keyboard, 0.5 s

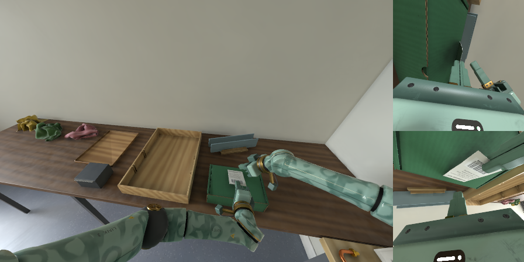R 220 517 406, -38 76 52, -81 0 -59, 0. L 187 552 333, 15 31 94, 6 -95 31, 0. Base. Head 8 37. Camera 671, 0 60 80, 100 0 0

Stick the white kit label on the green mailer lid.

R> a23 f43 w5 L> a2 f26 s10
